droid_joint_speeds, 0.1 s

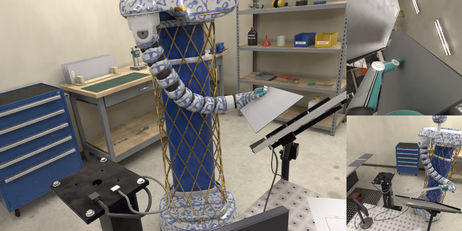R joints -85 9 -9 16 50 34 -60, 356 351 174, 90 -18 39, -43 -52 74, 0, tips 0 -11 146, 5 1 145, -5 1 145. Torso joints 612. Camera 1598 -69 613, -93 -2 -37, 2 99 -11

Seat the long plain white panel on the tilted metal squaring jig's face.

[0.09, 0.03, 0.02, -0.09, 0.12, 0.05, 0.39, 0.75, 0.000, 0.000, 0.000, 0.000, 0.000, 0.000, 0.000, 0.000, 0.000, 0.000]
